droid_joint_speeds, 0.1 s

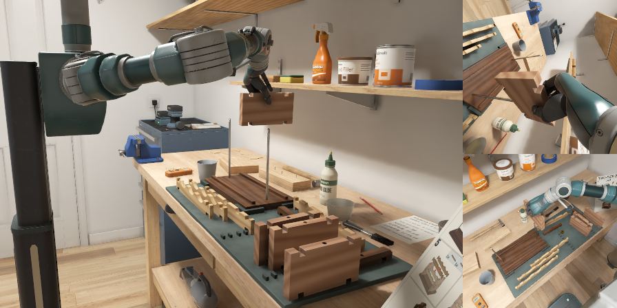R joints 105 56 -91 103 109 -51 -61, 584 -113 366, 57 3 -82, -6 100 0, 16, tips 16 30 124, 22 62 125, 4 61 125, -13 60 122, -27 58 109. Torso joints 807. Base. Camera -15 -1171 448, 41 89 -21, 91 -42 1

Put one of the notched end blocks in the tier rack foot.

[-0.02, -0.03, -0.01, 0.00, -0.03, 0.03, 0.02, 0.99, 0.000, 0.000, 0.000, 0.000, 0.000, 0.000, 0.000, 0.000, 0.000, 0.000, 0.000, 0.000, 0.000, 0.000, 0.000, 0.000, 0.000, 0.000, 0.00]
